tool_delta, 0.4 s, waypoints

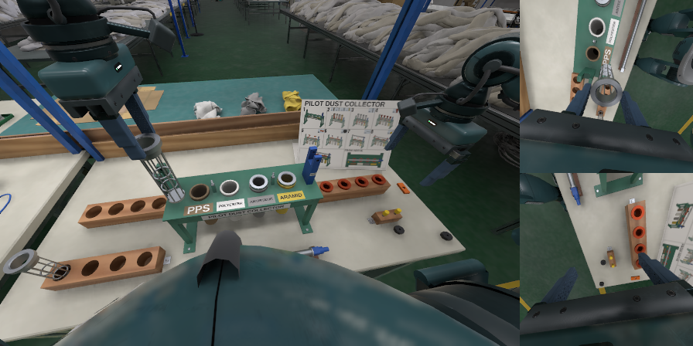R 351 289 294, 0 100 -1, -16 1 99, 110. L -197 179 234, 0 100 -1, 17 -1 -99, 54. Base. Head -10 48. Camera 618, 0 75 67, 100 0 0

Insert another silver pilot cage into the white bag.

R500500500500500500500 L591460485500500500494
